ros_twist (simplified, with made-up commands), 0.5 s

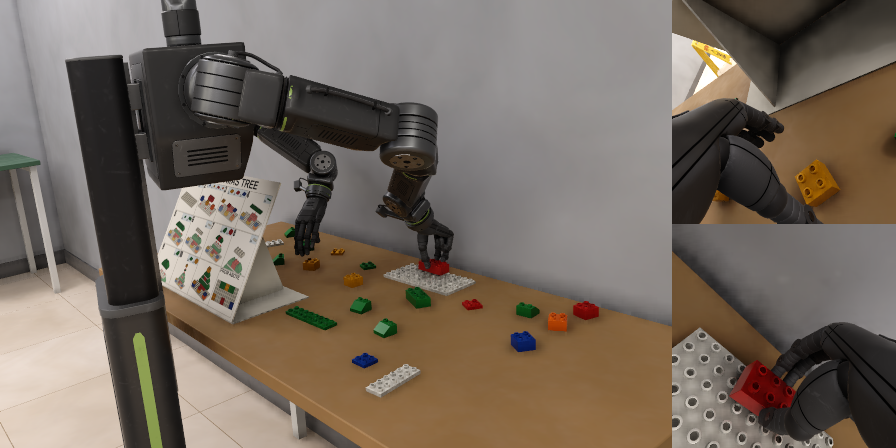R 553 20 36, 1 0 -100, 95 32 1, 26, tips 12 18 104, 20 56 105, 5 57 105, -9 36 47, -18 35 43. L 331 244 61, 0 0 -100, 73 68 0, 81, tips 13 10 103, 18 -89 104, 3 -90 105, -11 -90 102, -24 -88 86. Base. Camera -147 -1202 506, 35 90 -25, 92 -38 -8

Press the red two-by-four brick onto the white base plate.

right_twist: {linear: {x: 0.011, y: -0.005, z: -0.002}, angular: {x: -0.09, y: -0.07, z: -0.14}}
right_gripper: {position: 0.011}
right_thumb: {thumb_x: 0.002, thumb_y: 0.002, thumb_z: 0.000}
right_index: {index_x: 0.000, index_y: 0.000, index_z: 0.000}
right_middle: {middle_x: 0.000, middle_y: 0.000, middle_z: 0.000}
right_ring: {ring_x: 0.000, ring_y: 0.000, ring_z: 0.000}
right_little: {little_x: 0.000, little_y: 0.000, little_z: 0.000}
left_twist: {linear: {x: 0.000, y: 0.000, z: 0.000}, angular: {x: 0.00, y: 0.00, z: 0.00}}
left_gripper: {position: 0.081}
left_thumb: {thumb_x: 0.000, thumb_y: 0.000, thumb_z: 0.000}
left_index: {index_x: 0.000, index_y: 0.000, index_z: 0.000}
left_middle: {middle_x: 0.000, middle_y: 0.000, middle_z: 0.000}
left_ring: {ring_x: 0.000, ring_y: 0.000, ring_z: 0.000}
left_little: {little_x: 0.000, little_y: 0.000, little_z: 0.000}
cmd_vel: {linear: {x: 0.000, y: 0.000}, angular: {z: 0.000}}
